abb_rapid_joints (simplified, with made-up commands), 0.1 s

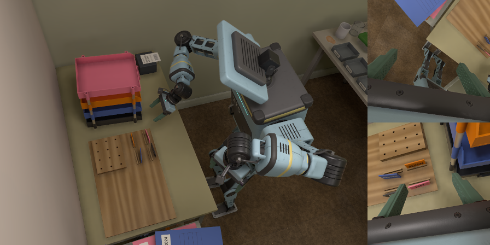R joints 78 54 -87 131 22 -79 84, 464 -215 172, 70 -2 -72, -2 -100 0, 82. L joints 10 136 28 95 139 -100 50, 358 371 569, 1 0 -100, 45 -89 1, 110. Torso joints 489. Base. Camera 712 762 1611, -22 -51 -83, -96 28 8
T_ROB_R: MoveAbsJ [78.2,54.2,-87.3,131.1,21.9,-79.3,84.3], v10, fine, tool0;
T_ROB_R: g_MoveTo 82.1;
T_ROB_L: MoveAbsJ [9.7,136.3,27.6,94.6,138.8,-100.3,50.2], v10, fine, tool0;
T_ROB_L: g_MoveTo 110.0;
Set_torso [488.6];
Set_base [0.0,0.0,0.0];

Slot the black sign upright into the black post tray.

T_ROB_R: MoveAbsJ [74.5,46.0,-91.3,126.8,11.2,-80.4,88.3], v400, fine, tool0;
T_ROB_L: MoveAbsJ [9.8,136.3,27.6,94.6,138.8,-100.4,50.2], v10, fine, tool0;
